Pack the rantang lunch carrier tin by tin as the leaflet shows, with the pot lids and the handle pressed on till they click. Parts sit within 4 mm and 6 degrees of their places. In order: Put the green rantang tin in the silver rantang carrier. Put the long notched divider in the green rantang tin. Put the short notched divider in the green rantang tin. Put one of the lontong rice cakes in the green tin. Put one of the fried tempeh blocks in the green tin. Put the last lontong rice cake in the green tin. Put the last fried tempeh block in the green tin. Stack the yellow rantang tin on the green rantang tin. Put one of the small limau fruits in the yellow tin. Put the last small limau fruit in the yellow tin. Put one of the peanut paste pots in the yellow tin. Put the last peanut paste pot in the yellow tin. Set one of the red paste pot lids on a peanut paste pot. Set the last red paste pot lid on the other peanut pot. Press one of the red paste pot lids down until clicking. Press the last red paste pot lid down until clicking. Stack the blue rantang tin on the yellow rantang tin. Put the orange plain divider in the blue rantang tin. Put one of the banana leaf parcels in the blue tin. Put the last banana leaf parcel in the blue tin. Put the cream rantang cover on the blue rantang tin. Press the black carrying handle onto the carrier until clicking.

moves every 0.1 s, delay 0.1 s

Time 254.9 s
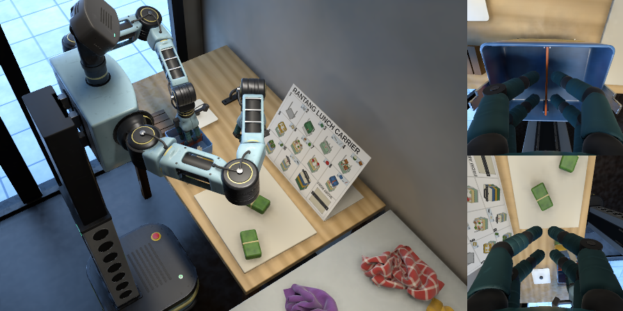C551 R507799507499600500410499457037t519472636i519526635m481527635r481477635e497747432 L452834549500600501555501417014t519515631i519485631m481485631r481515631e416757612

R508559496500532499500 L495455544
R507561497500532499500r500478495 L494459554
R507562497500532499500i500508497m500508497 L493464560
R507562497500531499500 L493467563
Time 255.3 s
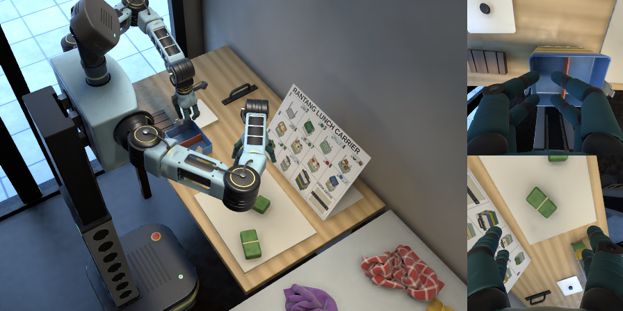C551 R510820506499600500400499493112t519435632i519565632m481564632r481436632e496754432 L451820566500600501556501417014t519515631i519485631m481485631r481515631e402749622

R507563496501531499500t500500499i500500499e502518508 L493469564500500501500e450483521
R508563496501531499500 L493470565e450486516
R508563496501531499500 L493470565500500500500e453488511
R508561496500530499500 L493471565e456490508
